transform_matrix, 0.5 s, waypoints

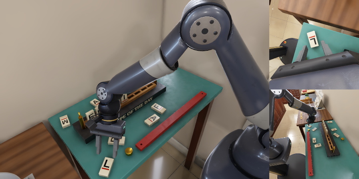R 428 345 56, -22 36 -91, 84 54 1, 50. Camera 83 506 626, 59 -52 -62, -68 -73 -3
matrix: -0.496 0.839 -0.222 0.428 0.759 0.543 0.358 0.345 0.421 0.009 -0.907 0.056; gripper: 0.050

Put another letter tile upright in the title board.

matrix: -0.502 0.834 -0.228 0.429 0.755 0.551 0.356 0.340 0.422 0.007 -0.906 0.019
